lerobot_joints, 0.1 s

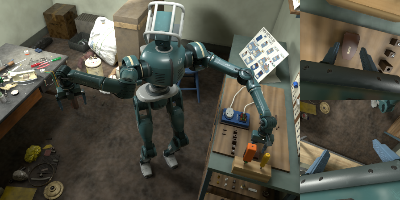R joints 113 13 69 106 64 97 55, 164 -571 345, 0 0 -100, 0 100 0, 110. L joints 84 38 -105 51 -77 66 -30, 611 350 63, 10 -8 -99, -65 -76 0, 53. Torso joints 431. Base. Camera 1164 -519 1253, -68 26 -69, 36 93 0
{"right_j1.pos": 112.9, "right_j2.pos": 13.4, "right_j3.pos": 69.5, "right_j4.pos": 106.4, "right_j5.pos": 64.2, "right_j6.pos": 97.0, "right_j7.pos": 54.6, "right_grip.pos": 100, "left_j1.pos": 84.4, "left_j2.pos": 38.2, "left_j3.pos": -105.4, "left_j4.pos": 50.6, "left_j5.pos": -77.5, "left_j6.pos": 65.9, "left_j7.pos": -29.9, "left_grip.pos": 48, "t1.pos": 430.6, "forward.pos": 0.0, "left.pos": 0.0, "turn_left.pos": 0.0}

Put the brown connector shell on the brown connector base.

{"right_j1.pos": 112.9, "right_j2.pos": 13.3, "right_j3.pos": 69.5, "right_j4.pos": 106.4, "right_j5.pos": 64.2, "right_j6.pos": 97.0, "right_j7.pos": 54.6, "right_grip.pos": 100, "left_j1.pos": 84.0, "left_j2.pos": 38.0, "left_j3.pos": -105.3, "left_j4.pos": 50.2, "left_j5.pos": -77.5, "left_j6.pos": 65.7, "left_j7.pos": -30.1, "left_grip.pos": 48, "t1.pos": 430.5, "forward.pos": -0.1, "left.pos": 0.1, "turn_left.pos": 0.0}
